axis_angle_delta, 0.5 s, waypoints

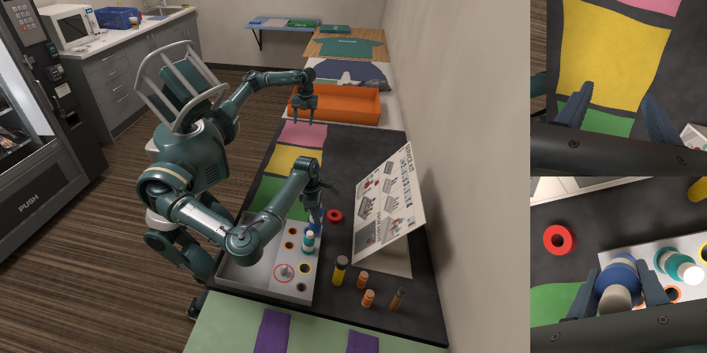R 505 -73 131, 26 2 -97, 1 -100 -2, 42. L 378 421 209, 0 -1 -100, 100 1 0, 60. Base. Camera 505 -765 863, -20 74 -64, 97 24 -2

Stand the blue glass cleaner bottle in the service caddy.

right position: -0.8 0.0 -1.1; rotation: 0.84 -0.02 0.54 0.1; gripper: 3.7
left position: 0.0 0.0 0.0
base: 0.0 0.0 0.0
